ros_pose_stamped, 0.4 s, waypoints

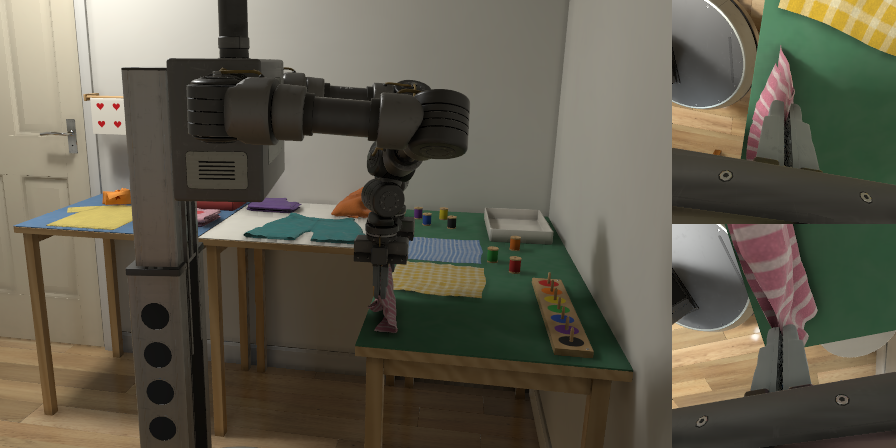R 365 -78 853, 0 0 -100, 99 -15 0, 2. L 392 104 853, 0 0 -100, 99 -15 0, 3. Base. Camera 315 -1356 1332, -3 97 -25, 100 4 1
right_pose: {position: {x: 0.3652, y: -0.0784, z: 0.8530}, orientation: {x: -0.757, y: -0.653, z: -0.002, w: 0.000}}
right_gripper: {position: 0.0020}
left_pose: {position: {x: 0.3925, y: 0.1040, z: 0.8528}, orientation: {x: -0.758, y: -0.652, z: 0.000, w: 0.001}}
left_gripper: {position: 0.0031}
base: {forward: 0.0000, left: 0.0000, turn_left: 0.000}

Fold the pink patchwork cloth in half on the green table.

right_pose: {position: {x: 0.3854, y: -0.0826, z: 0.8330}, orientation: {x: -0.758, y: -0.653, z: -0.003, w: 0.001}}
right_gripper: {position: 0.0000}
left_pose: {position: {x: 0.4077, y: 0.0996, z: 0.8328}, orientation: {x: -0.759, y: -0.651, z: 0.000, w: 0.000}}
left_gripper: {position: 0.0059}
base: {forward: 0.0001, left: 0.0000, turn_left: 0.001}
